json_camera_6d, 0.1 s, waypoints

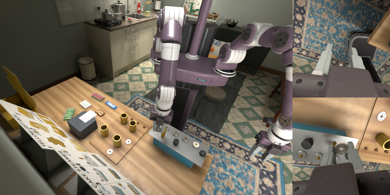R 61 152 726, -8 77 63, -96 -22 15, 28. L 487 249 646, -6 77 64, -93 -28 25, 38. Base. Camera 746, 6 -77 -64
{"right": {"position": [0.061, 0.152, 0.726], "rotation": [-0.260, 0.599, -0.757, -0.963, -0.222, 0.155], "gripper": 0.028}, "left": {"position": [0.487, 0.249, 0.646], "rotation": [-0.371, 0.576, -0.728, -0.927, -0.282, 0.249], "gripper": 0.038}, "base": [0.000, 0.000, 0.000]}

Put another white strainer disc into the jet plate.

{"right": {"position": [0.178, 0.153, 0.729], "rotation": [-0.269, 0.603, -0.751, -0.961, -0.219, 0.168], "gripper": 0.019}, "left": {"position": [0.486, 0.249, 0.646], "rotation": [-0.371, 0.576, -0.728, -0.927, -0.281, 0.250], "gripper": 0.038}, "base": [0.000, 0.000, 0.000]}
